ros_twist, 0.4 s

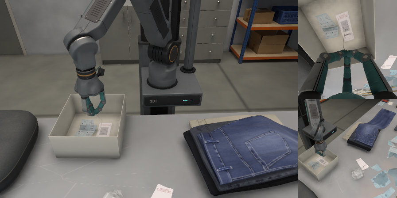R 437 -286 160, 0 0 -100, 77 64 0, 0, tips 0 -10 145, 5 2 145, -8 4 145. Camera 1075 -115 664, -81 4 -58, 4 100 0

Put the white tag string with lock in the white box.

twist: {linear: {x: 0.002, y: 0.009, z: -0.206}, angular: {x: 0.00, y: 0.00, z: 0.00}}
gripper: {position: 0.000}
thumb: {thumb_x: 0.000, thumb_y: 0.000, thumb_z: 0.000}
index: {index_x: 0.000, index_y: 0.000, index_z: 0.000}
middle: {middle_x: 0.000, middle_y: 0.000, middle_z: 0.000}
